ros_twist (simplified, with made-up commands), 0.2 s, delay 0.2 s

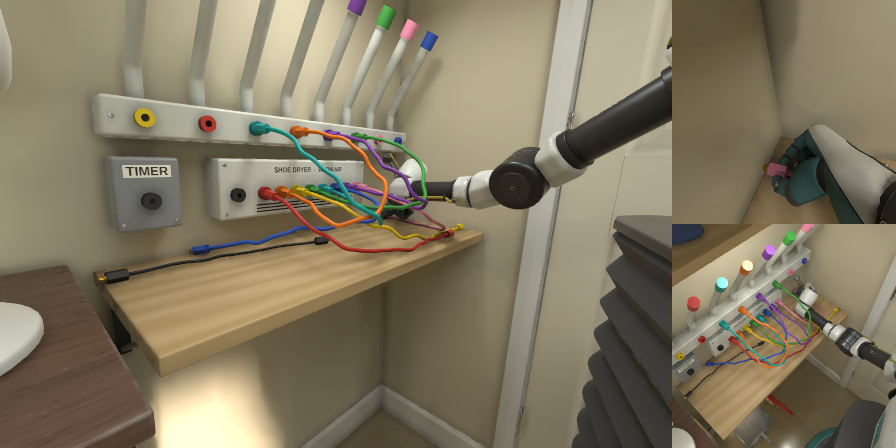R 618 -661 794, 64 -14 -76, -26 -96 -4, 5, tips 15 33 124, 16 62 125, 7 44 72, -10 41 63, -21 39 57. Base. Camera 298 355 979, 43 -88 -20, -89 -45 3

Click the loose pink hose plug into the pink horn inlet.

twist: {linear: {x: 0.003, y: 0.006, z: 0.001}, angular: {x: 0.00, y: 0.00, z: 0.00}}
gripper: {position: 0.000}
thumb: {thumb_x: -0.005, thumb_y: -0.035, thumb_z: 0.014}
index: {index_x: -0.007, index_y: 0.035, index_z: 0.010}
middle: {middle_x: 0.000, middle_y: 0.000, middle_z: -0.013}
ring: {ring_x: 0.000, ring_y: 0.000, ring_z: -0.012}
little: {little_x: -0.002, little_y: -0.001, little_z: -0.007}
cmd_vel: {linear: {x: 0.000, y: 0.000}, angular: {z: 0.00}}
